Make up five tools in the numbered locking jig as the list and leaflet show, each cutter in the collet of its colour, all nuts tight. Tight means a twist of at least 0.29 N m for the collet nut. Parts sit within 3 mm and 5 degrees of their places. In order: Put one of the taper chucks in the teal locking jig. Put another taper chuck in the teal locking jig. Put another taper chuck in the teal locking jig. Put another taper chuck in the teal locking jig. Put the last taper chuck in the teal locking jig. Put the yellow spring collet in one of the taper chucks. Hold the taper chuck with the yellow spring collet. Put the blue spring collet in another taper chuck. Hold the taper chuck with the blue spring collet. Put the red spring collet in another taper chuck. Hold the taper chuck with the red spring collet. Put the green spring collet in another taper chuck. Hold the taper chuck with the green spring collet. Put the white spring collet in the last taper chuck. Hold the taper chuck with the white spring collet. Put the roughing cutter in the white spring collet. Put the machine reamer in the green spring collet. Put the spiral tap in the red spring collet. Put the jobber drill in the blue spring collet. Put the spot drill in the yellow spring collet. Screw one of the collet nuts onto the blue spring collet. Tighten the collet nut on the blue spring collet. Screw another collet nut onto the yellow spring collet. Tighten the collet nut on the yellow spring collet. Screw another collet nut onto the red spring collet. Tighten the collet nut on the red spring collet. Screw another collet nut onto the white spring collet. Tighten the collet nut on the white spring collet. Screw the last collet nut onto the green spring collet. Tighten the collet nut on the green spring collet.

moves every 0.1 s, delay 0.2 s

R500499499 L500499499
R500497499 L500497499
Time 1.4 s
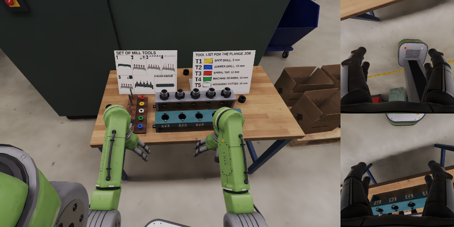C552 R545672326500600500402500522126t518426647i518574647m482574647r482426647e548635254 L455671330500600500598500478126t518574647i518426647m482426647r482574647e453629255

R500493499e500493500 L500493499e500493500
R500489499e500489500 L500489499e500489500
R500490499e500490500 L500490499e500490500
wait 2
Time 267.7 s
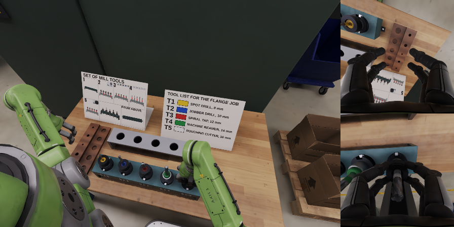C552 R519682303500600500594500465030t519477646i518524646m482522646r482477646e549631233 L383658339500600499400500493050t518533647i518467646m482467647r482533647e431611280

R501499499501557500500t499516494i500476491r500522492
R501499499500557500500
R501499499500557500500i500477492m500478492
R501499499500556500500
R501499499500556500500
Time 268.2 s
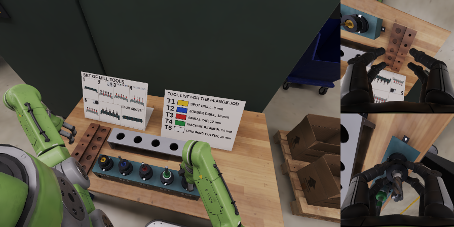C552 R519682303500600500520500402030t519477646i518524646m482522646r482477646e548635233 L383658339500600499400500492050t518533647i518467646m482467647r482533647e431611280

R501499499500557500500
R501499499500557500500
R501499499500557500500
R501499499500557500500
R501499499501557500500
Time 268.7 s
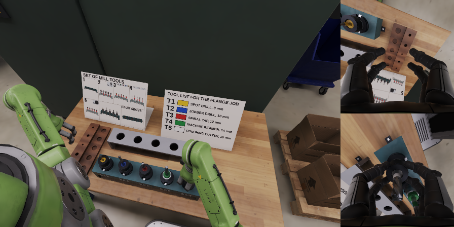C552 R519682303500600500429500430031t519477646i518524646m482522646r482477646e548639234 L383658339500600499400500493050t518533647i518467646m482467647r482533647e431611280

R501499499501557500500
R501499499500556500500
R501499499500556500500
R501499499500556500500t499515495r501521493
R501499499500557500500
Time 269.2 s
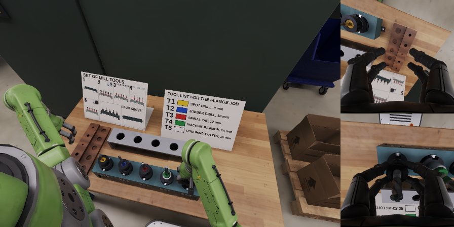C552 R519682304500600500403500523030t519477646i518524646m482522646r482477646e547643235 L383658339500600499400500493050t518533647i518467646m482467647r482533647e431611280

R501499499500557500500
R501499499501557500500t500509497i500486496m500487496r500513496
R501499499501557500500t500502500i500498500m500498500r500502500
R501499499500548501500t500499500i500501500m500501500r500499500
R500500499500528501500t500499500i500501500m500501500r500499500
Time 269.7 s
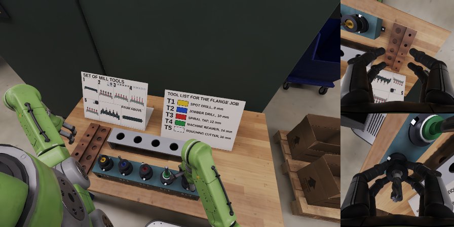C552 R519682304501600501467500594031t519477646i518524646m482522646r482476646e547645236 L383658339500600499400500493050t518533647i518467646m482467647r482533647e431611280

Rt500499499i500502499m500502499r500499499
Rt500498500i500502500m500502500r500498500
Rt499494500i500507500m500508500r500494500
Rt499493500i500506500m500508500r500493500
Rt499495500i500504500m500506500r500495500
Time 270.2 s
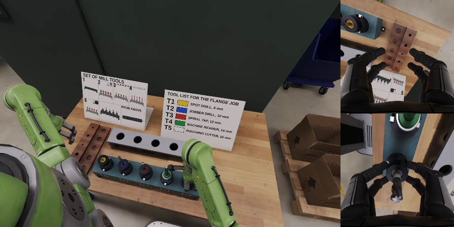C552 R519683304500600500501500600038t519474646i518527646m482525646r482473646e547647236 L383658339500600499400500493050t518533647i518467646m482467647r482533647e430611280

R501499498500490500500m500502500r500498500
R502499498500469500500
R501499499500452500500
R501500499500444500500e501492498
R501500499500443500500
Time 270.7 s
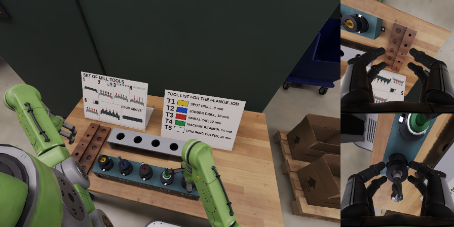C552 R519682303500600500474500597048t518468646i518532647m482532646r482467646e547646236 L383658339500600499400500492050t518533647i518467646m482467647r482533647e431611280

R501500499500443499500
R501499499500444500500
R500499498500444500500
R501499499500443500500
R501500499500443500500
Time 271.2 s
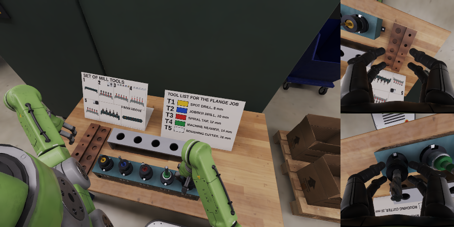C552 R519683304500600500405500530048t518468646i518532647m482532646r482467646e547643236 L383658339500600499400500493050t518533647i518467646m482467647r482533647e431612280

R501500499500444500500
R500500498500444500500
R501499499500443500500
R501499499500443500500
R501499499501443500500
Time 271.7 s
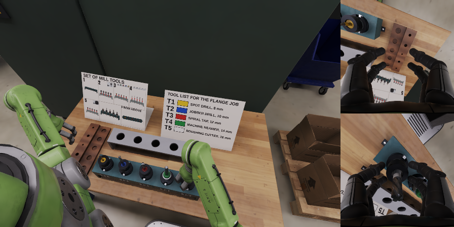C552 R519683303500600500423500436048t518468646i518532647m482532646r482467646e548640235 L383658339500600499400500493050t518533647i518467646m482467647r482533647e431612280

R501500498500444500500
R501500499500444500500
R500499499500444500500
R501499499500443500500
R501499499500443500500
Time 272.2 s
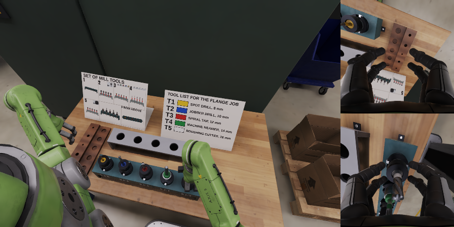C552 R519683304500600500513500401048t518468646i518532647m482532646r482467646e548637234 L383658339500600499400500493050t518533647i518467646m482467647r482533647e431612280

R501500499500443500500
R500500498500443500500
R500499498500444501500
R501499499500444501500
R501500499500443500500t500505500i500495500m500496500r500505500e501489498
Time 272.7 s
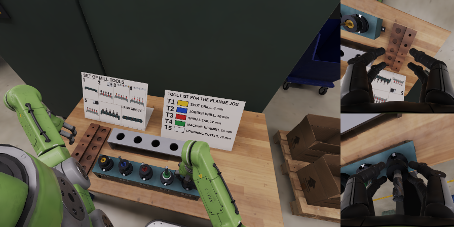C552 R519683303501600500591499458048t518468646i518532647m482532646r482467646e548633233 L383658339500600499400500493050t518533647i518467646m482467647r482533647e431612280

R501500499500443500500t500510500i500489500m500490500r500510500
R501499499500453500500t500503500i500496500m500496500r500504500
R501499499501475500500t500509498i500487497m500486497r500514497
Rt500515495i500477492m500478492r500523492
Rt500521493i500470488m500471489r500530488
